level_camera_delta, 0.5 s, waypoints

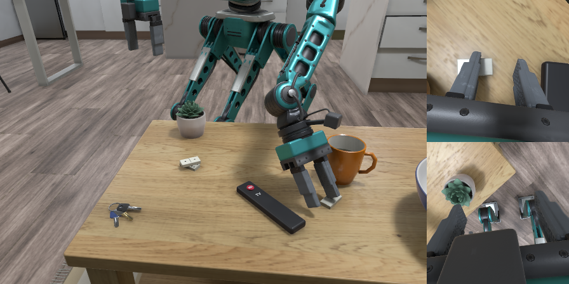R -188 186 858, 0 100 0, -76 0 65, 94. L 206 401 486, 34 77 -54, -85 0 -52, 44. Camera 428, -1 49 87, 100 2 0

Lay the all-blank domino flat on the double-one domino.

R500500500 L453502547500500501500
